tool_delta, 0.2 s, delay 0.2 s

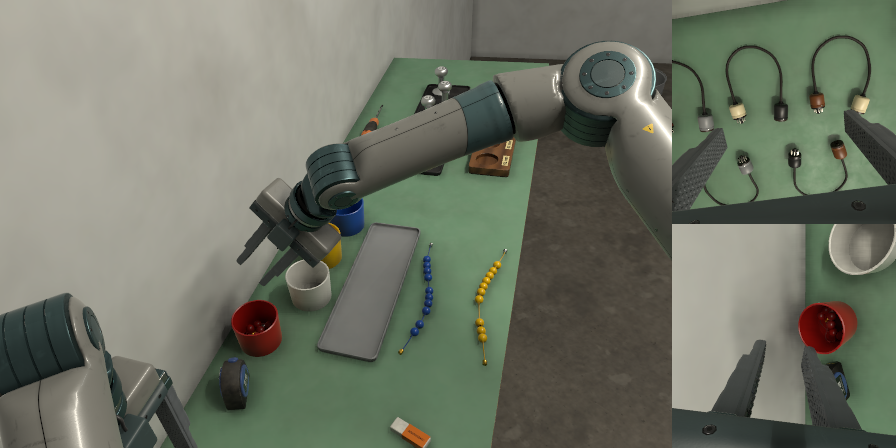R -201 636 682, -59 78 21, 66 62 -42, 40. L -260 586 279, 0 100 0, 33 0 94, 128. Camera 830, -7 63 77, 99 11 0

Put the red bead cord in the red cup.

done
